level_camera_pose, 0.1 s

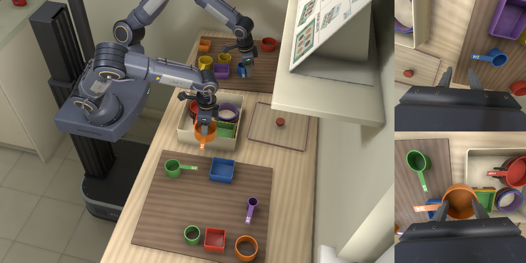R 32 1000 875, 0 100 0, 15 0 99, 56. L 229 1020 1227, 21 98 1, -4 0 100, 38. Base. Camera 1143, 0 76 65, 100 0 0
R508750469500600500515500599056 L557755557521598501496500600038 B500500500

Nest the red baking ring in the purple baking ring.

R508750476500600500515500599059 L562755568523597503492499600038
